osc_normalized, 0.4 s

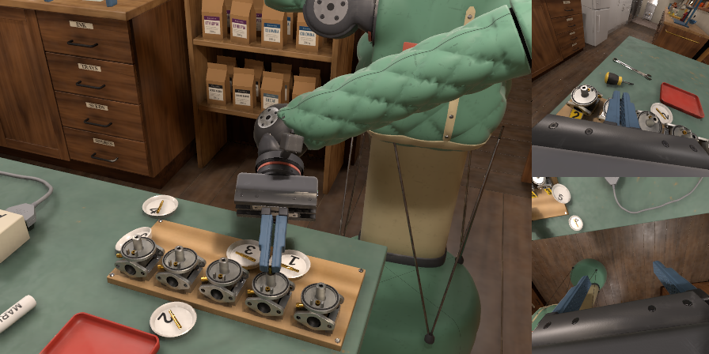R 516 -619 324, 0 0 -100, 0 -100 0, 110. L 817 -198 88, 89 16 -42, 17 -99 0, 4. Camera 1318 -60 553, -81 -23 -54, -27 96 0

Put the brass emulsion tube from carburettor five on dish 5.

[0.001, 0.001, 0.000, 0.000, 0.000, 0.000, -1.00, 0.001, 0.004, 0.067, 0.007, 0.001, 0.002, 1.00]
